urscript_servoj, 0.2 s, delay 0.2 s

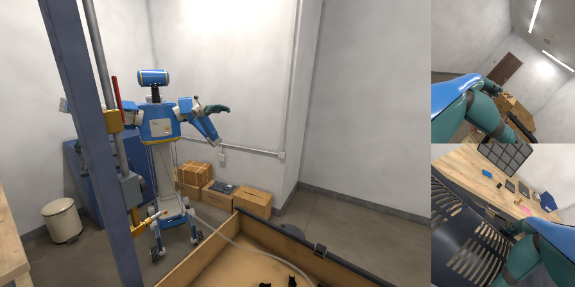R joints 72 108 -61 133 87 -104 123, 390 -402 209, -5 13 -99, 12 -98 -14, 96, tips 15 -23 117, 22 111 121, 4 113 122. L joints 36 32 -5 131 -13 -84 119, 617 255 395, 95 -30 -3, -30 -95 -8, 96, tips 15 12 123, 21 -106 124, 4 -106 125. Torso joints 635. Base. Camera 1517 -141 552, -87 37 -33, 40 92 -3
servoj([1.2554, 1.8792, -1.0652, 2.3143, 1.5222, -1.8235, 2.1546]) # right
rq_move(0) # right
set_thumb([0.015, -0.023, 0.117]) # right
set_index([0.022, 0.111, 0.121]) # right
set_middle([0.004, 0.113, 0.122]) # right
servoj([0.6217, 0.5609, -0.0879, 2.2824, -0.2272, -1.4719, 2.0855]) # left
rq_move(0) # left
set_thumb([0.015, 0.012, 0.123]) # left
set_index([0.021, -0.106, 0.124]) # left
set_middle([0.004, -0.106, 0.125]) # left
set_torso([0.635])
set_base([0.000, 0.000, 0.0000])

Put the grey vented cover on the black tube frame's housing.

servoj([1.2561, 1.8845, -1.0640, 2.3155, 1.5250, -1.8190, 2.1528]) # right
set_thumb([0.014, -0.002, 0.123]) # right
set_index([0.020, 0.094, 0.126]) # right
set_middle([0.005, 0.100, 0.124]) # right
servoj([0.6223, 0.5605, -0.0889, 2.2834, -0.2295, -1.4739, 2.0857]) # left
set_base([0.000, 0.002, 0.0788])
